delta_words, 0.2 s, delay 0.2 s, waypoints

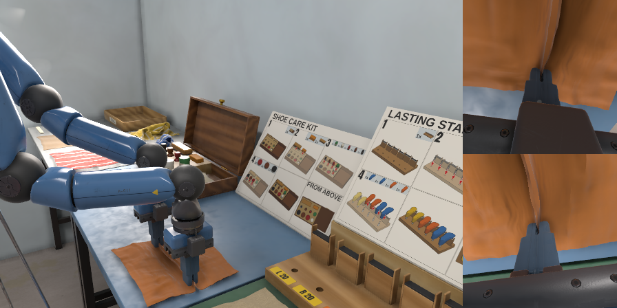R -92 532 753, 0 100 -1, 84 0 54, 2. L -192 532 911, 0 100 0, -84 0 -54, 2. Base. Camera 548, 0 31 95, 100 0 0

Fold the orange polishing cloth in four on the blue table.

R right 1 up 7 ccw 1 open 2 L up 7 away 1 tipaway 0 close 1 B500500500
